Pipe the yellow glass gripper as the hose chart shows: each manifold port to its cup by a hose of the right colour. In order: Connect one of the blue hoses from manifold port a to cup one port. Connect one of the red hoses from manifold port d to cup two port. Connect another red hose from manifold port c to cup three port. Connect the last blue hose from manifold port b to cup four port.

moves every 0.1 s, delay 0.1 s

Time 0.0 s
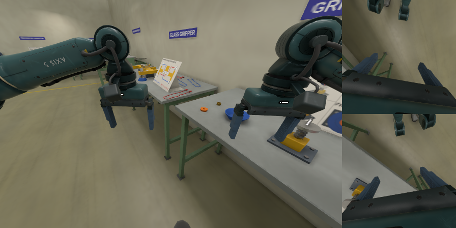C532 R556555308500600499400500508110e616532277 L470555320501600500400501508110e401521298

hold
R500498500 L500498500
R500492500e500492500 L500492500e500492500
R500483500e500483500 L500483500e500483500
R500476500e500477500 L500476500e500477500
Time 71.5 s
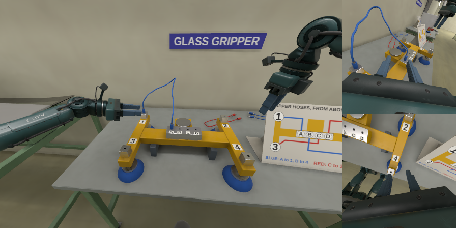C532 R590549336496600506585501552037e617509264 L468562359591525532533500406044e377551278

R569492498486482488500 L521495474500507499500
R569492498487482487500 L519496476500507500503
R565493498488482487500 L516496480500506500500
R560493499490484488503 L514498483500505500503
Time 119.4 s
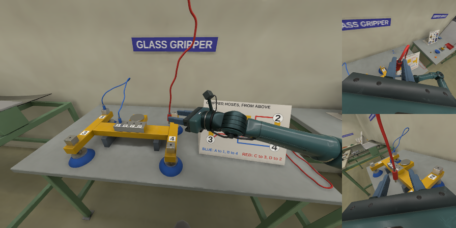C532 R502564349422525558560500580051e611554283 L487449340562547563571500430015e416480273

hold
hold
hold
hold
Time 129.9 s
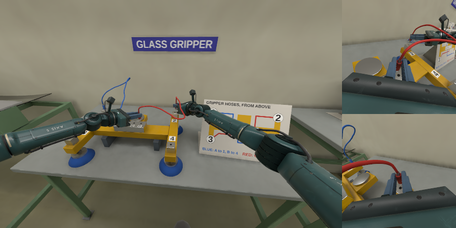C532 R507583412445526579582500557014e572562302 L458581382568526569571500430015e380553282

hold
hold
hold
hold
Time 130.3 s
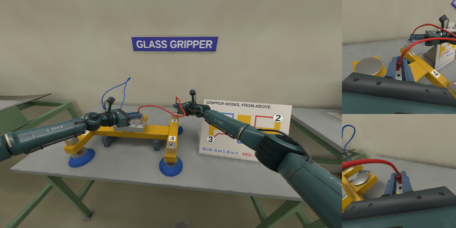C532 R507583412445526579582500557014e572562302 L458581382568526569571500430015e380553282

R499501499 L501501499
R498502498 L503502497
R498503498 L503503496
R498503498 L503503496
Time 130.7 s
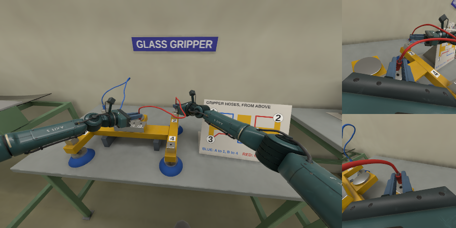C532 R506584411445526579582500557014e572562302 L459582381568526569571500430015e380553282

R498504498 L502504497
R498505499 L502505497
R499506499 L502505498
R499506499 L501506499
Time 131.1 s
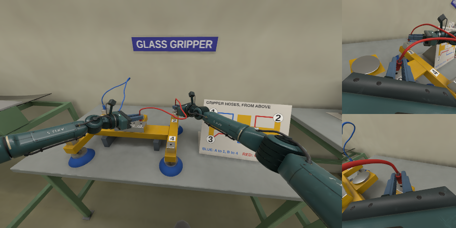C532 R505586411445526579582500557014e572563302 L460584380568526569571500430015e380554282

R500505500 L501506500
R500506500 L500506500
R500506500 L500506499
R500508500 L500508500
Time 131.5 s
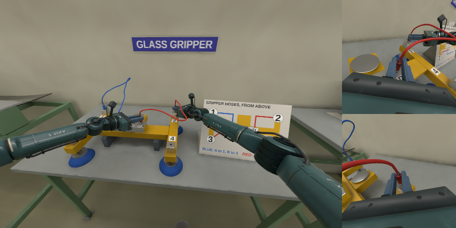C532 R505588411445526579582500557014e571565302 L460585380568525569571501430015e380556281

R500508500 L501509500
R500509500 L501509501
R500509500 L501508500
R500511500 L501510501
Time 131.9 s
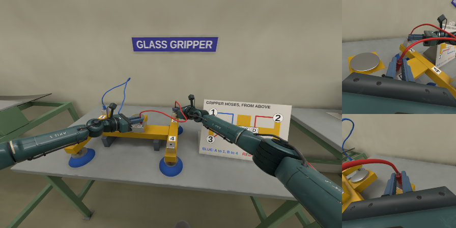C532 R505589411445525580582500557014e571566302 L460587380568525569571501430015e380558281

R500513500 L501512501
R500515500 L501513501
R500517500 L501515501
R500519501 L501517501
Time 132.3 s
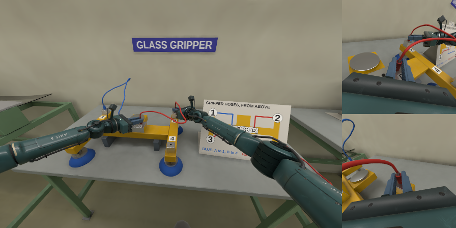C531 R505590411445523580582499557014e570568302 L459588380568524569571501430015e381560282

R500519501497499499500 L501516501
R501519500 L501518500
R501521500 L501520500
R501522500
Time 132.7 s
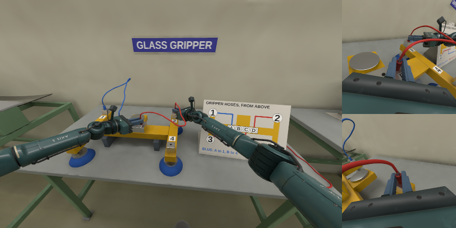C531 R505591412444522580582500557015e569570301 L459589381568522570572501430016e381562281

hold
L501517500
hold
hold
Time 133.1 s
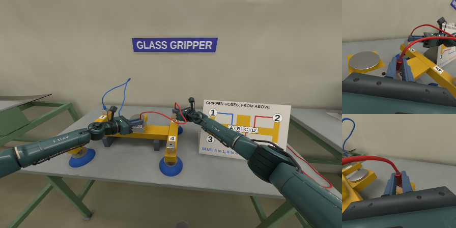C531 R505591412444522580582499557014e568571301 L459589381568522570572501430015e381563281

R500514501 L501512500
R500509501 L501508500
R501505500 L501504500
R501501500 L501500500
R501499500 L501498500
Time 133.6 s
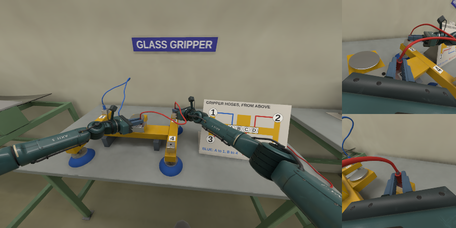C532 R505591411444525579582500557014e570568301 L460589380568525569571500430015e381559281

R501498500
L501497499
hold
hold
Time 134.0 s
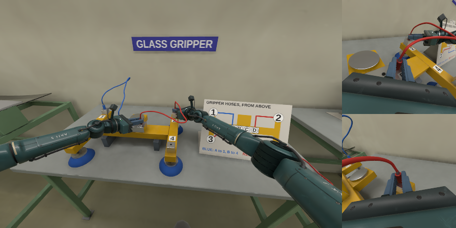C532 R505591410444526579582500558014e570567301 L460589380568526569571500430015e381558281

R501497499 L500499499500500500500
hold
hold
hold
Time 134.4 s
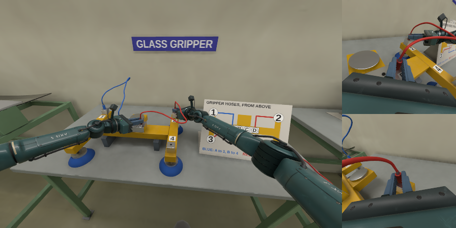C532 R505591410444526579582500558014e571567301 L460589379568526569571500430015e381558281

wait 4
R501497499500500500515 L500499499500500500515
hold
hold
R499502500500500500500
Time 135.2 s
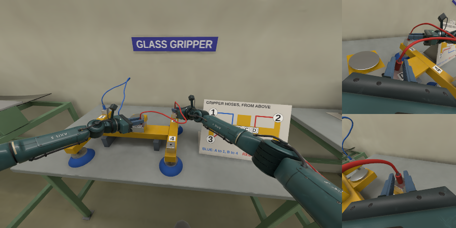C532 R505590411444526579582500558029e571567301 L460588380568526569571500430029e381558281

R499502500500500500505
R502500496 L499500499
R506499488500501500500e520498496 L498498497
R509497483e526506492 L497497496
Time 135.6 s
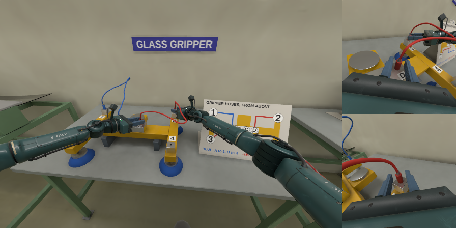C532 R506590409444526579582500557034e574566301 L459589379568526569571500430030e380557281

R509497479e525517487 L496496496
R511497470500501500500 L495496495
R515496457501502500504 L494495494
R520494448501503499500 L494496493
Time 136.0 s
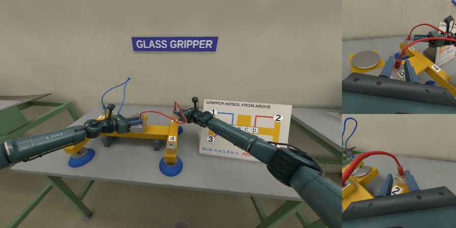C532 R510589398445526579582500557034e586578292 L458587377568526569571500430030e379556278

R523492444500502499500 L493495493
R526490443498501498497e542511464 L493494491500501499500
R531488444497500497500e546495466 L491493490
R535483449495498496500 L492492488500501500500
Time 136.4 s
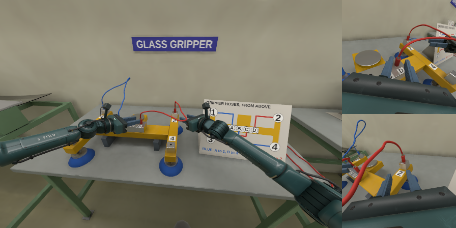C532 R520585375448528581584500554035e603583277 L455584374568526568571500429030e376555274

R539479455493495495500 L492491488
R541474462492493494500 L493492488500502500500
R541472467491491493500 L493492489
R537472473490489492500 L496491489500502500500
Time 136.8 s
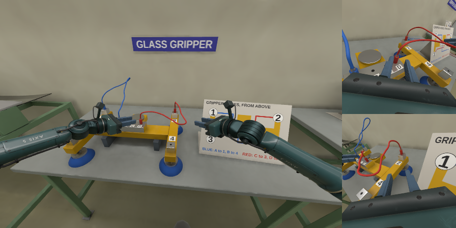C532 R536576358446539574581499559035e621567265 L451581369569526567569500428030e373553269

R530475480488486490500 L501490490500503500500
R521479486487483488500 L503491491500504500500
R512482492486479485500 L504491491500504500500
R507483495486477483500 L505490491500504500500
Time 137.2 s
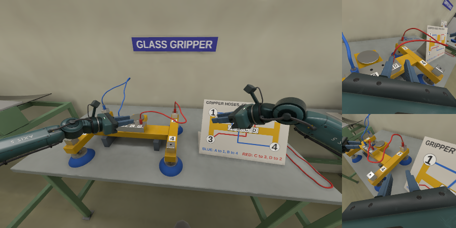C532 R548567350441559555567499574035e624556265 L451577365572526564566500425030e372551267

R506484496487477482500 L507489492500505500500
R507485497489478481500 L509490492500505500504
R508485498491478480500 L513490493500506499500
R508485498492478480500 L515490493500507499500
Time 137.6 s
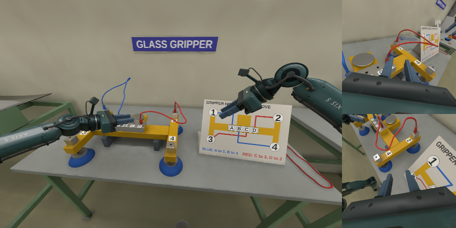C532 R551560349446581524540499592035e615547280 L455573361576526559561500421033e371550267

R509485498494478479500 L516490493500507500497
R509485499496478479500e473467523 L515490493501506500500
R509485500498477479500e477460514 L517491492500507500500
R509487501499476481504e480459508 L518491492500507500505
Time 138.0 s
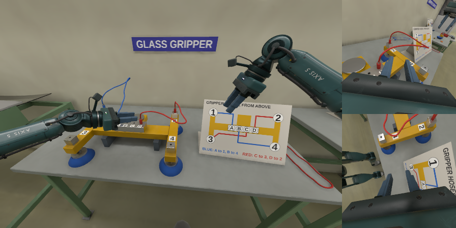C532 R555553348468595503509499600035e605533289 L461569358582525552553500416031e373550269

R509490501501475484500e485463502 L518491493500507500500
R508493502502473487500e488468498 L518492493500508500506
R507495502503472489500e490471496 L518492493500508499500
R507495503504471490500e493477495 L518493493500507499503
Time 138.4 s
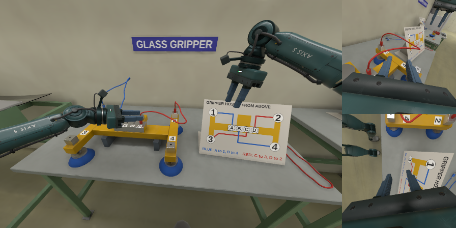C532 R559549349490599497471500596039e599519289 L469565355587525542544500410038e375550273

R507496503505471491500e496482495 L517494493500507500500
R507496504506471492500e499485494 L517495493500507500504
R506496504506471492500e501490494 L516495493500507500500
R506495505507471493505 L516496494500507500504
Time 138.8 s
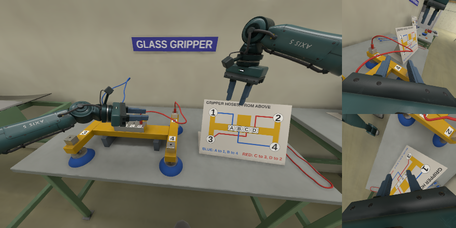C532 R562548350503600503435499576039e598513287 L476563352591525533534500406045e377551277

R505495505508471494500 L516496494500507500500
R505495505509471495500 L515496494500506500500
R504494505509471495500 L513496494500505500500
R504494505509472496500 L510497496501504499505
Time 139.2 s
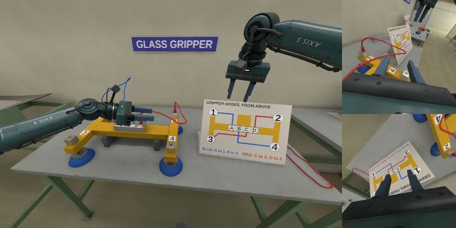C532 R564545352507598517409500542044e602513284 L482561350594525525526500403049e380551282

R503495505509473497500 L509498496500504499500
R503496504508477499500 L508499496500504500500
R502496503506482500503 L509498496500503500500
R501498502504488500500 L507498497500503500500
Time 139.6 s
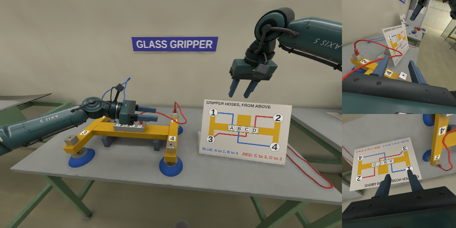C532 R565543354502595531400500508044e607515280 L486560348595524519520500402054e381552284

R500499501502494500500 L504499499
R500500500501498500496 L501500500500500500505
R500500500500500500500 L500500500
L500500500500500500497
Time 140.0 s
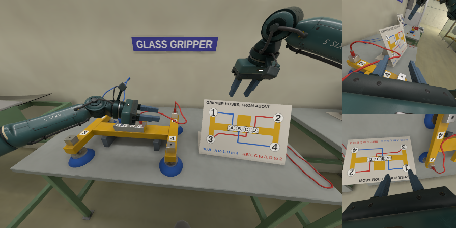C532 R565543354500594533400500499043e608516280 L488560348595524518518500402059e382552285

R500500500 L500500500
hold
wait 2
B500497500
B501494500
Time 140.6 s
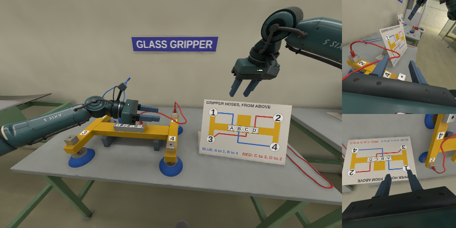C532 R565543355500594533400500499043e608516280 L488560348595524518518500402056e382552285

B502491500
B502488500
B502484500
B503481500
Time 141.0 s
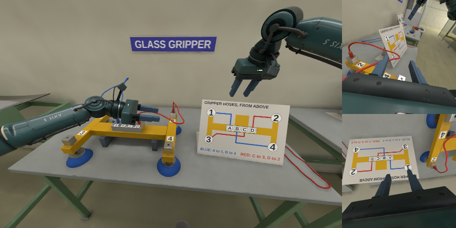C532 R565543354500594533400500499043e609516280 L488560348595524518518500402056e383552285

B503478500
B504476500
B504473501
B504471501
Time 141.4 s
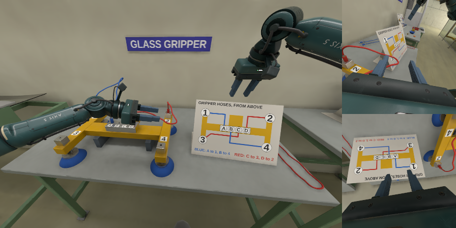C532 R565543355500594533400500499043e610516280 L488560348595524518518500402056e384552285

B505468500
B505466500
B505464500
B505463500
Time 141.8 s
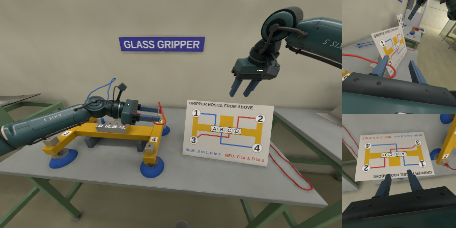C532 R565543354500594533400500499043e610516280 L488560348595524518518500402056e384552285

B506462500
B506461501
B506460501
B506459500
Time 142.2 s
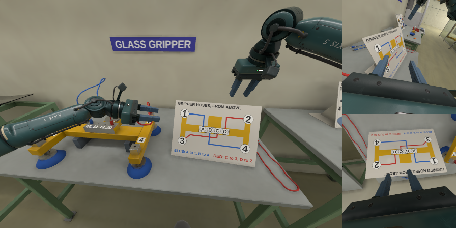C532 R565543354500594533400500499043e610516280 L488560348595524518518500402056e384552285

B507458500
B507458500
B506459500
B506460500
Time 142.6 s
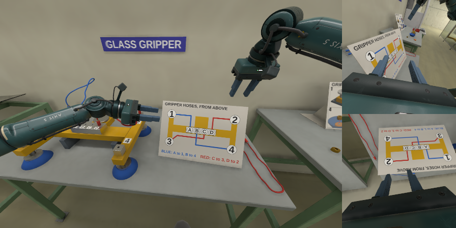C532 R565543354500594533400500499043e610516280 L488560348595524518518500402056e384552285

B506460500
B506461501
B505463501
B505464500
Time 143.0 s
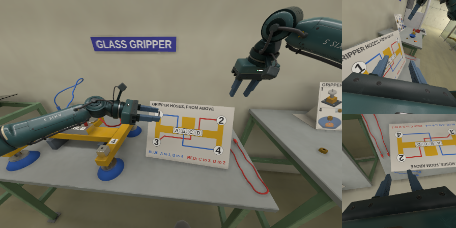C532 R565543355500594533400500499043e610516280 L488560348595524518518500402056e384552285

B505466500
B505468500
B505470500
B504472500
